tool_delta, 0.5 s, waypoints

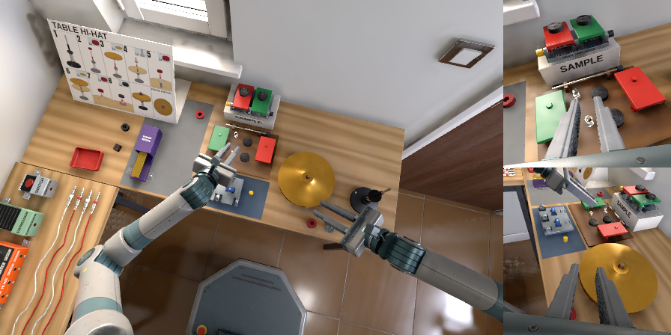R 218 897 128, -61 60 51, 64 0 77, 26. L -58 976 350, 34 60 73, 90 0 -43, 22. Base. Camera 1051, 1 96 28, 100 -1 0

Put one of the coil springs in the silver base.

R500500500 L466497531499500501500 B500500500
